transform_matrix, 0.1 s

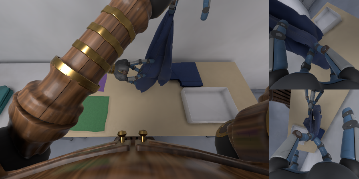R 557 -162 1485, 0 1 -100, 90 -44 0, 0, tips 0 -11 173, 122 0 175, 1 9 172, -116 0 177. L 501 -63 1154, 8 -91 -40, -100 -8 0, 0, tips 0 11 183, 116 0 177, 0 -8 183, -116 0 177. Base. Camera 102 -5 1704, 47 -1 -89, -3 -100 0
right matrix: 0.444 0.896 0.002 0.557 0.896 -0.444 0.013 -0.162 0.012 -0.004 -1.000 1.485; gripper: 0.000; thumb: 0.000 -0.011 0.173; index: 0.122 0.000 0.175; middle: 0.001 0.009 0.172; ring: -0.116 0.000 0.177
left matrix: 0.030 -0.996 0.078 0.501 -0.396 -0.084 -0.914 -0.063 0.918 -0.004 -0.397 1.154; gripper: 0.000; thumb: 0.000 0.011 0.183; index: 0.116 0.000 0.177; middle: 0.000 -0.008 0.183; ring: -0.116 0.000 0.177
base: 0.000 0.000 0.000

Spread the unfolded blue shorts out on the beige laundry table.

right matrix: 0.420 0.907 0.001 0.557 0.907 -0.420 0.021 -0.172 0.020 -0.008 -1.000 1.487; thumb: 0.000 0.007 0.161; index: 0.122 0.000 0.174; middle: 0.000 -0.017 0.152
left matrix: 0.031 -0.997 0.071 0.502 -0.437 -0.078 -0.896 -0.052 0.899 -0.003 -0.438 1.162; thumb: 0.000 -0.028 0.155; middle: 0.000 0.044 0.142
